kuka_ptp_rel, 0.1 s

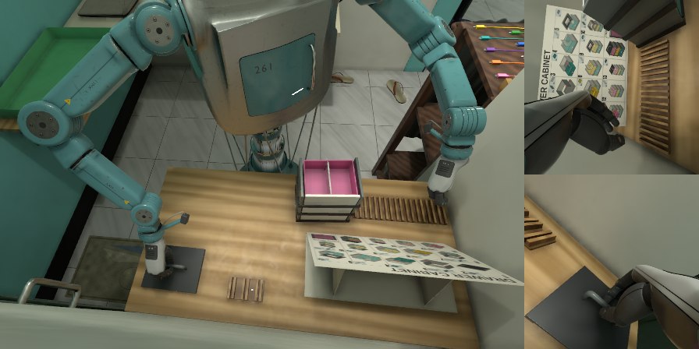R joints 26 75 -74 98 6 -41 105, 360 -481 45, 0 1 -100, 86 -51 0, 6, tips 16 35 124, 21 56 125, 4 56 125. L joints 35 46 -41 93 47 -58 -41, 526 316 152, 30 41 -86, -48 84 24, 17, tips 15 -31 125, 21 -62 126, 4 -62 125. Torso joints 420. Base. Camera 631 -242 878, -46 15 -88, 40 91 -6

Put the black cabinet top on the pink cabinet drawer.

R: PTP_REL {A1 0.07, A2 0.22, A3 0.02, A4 0.30, A5 0.16, A6 -0.10, A7 -0.10}
R: GRIP(0.0)
L: GRIP(17.1)
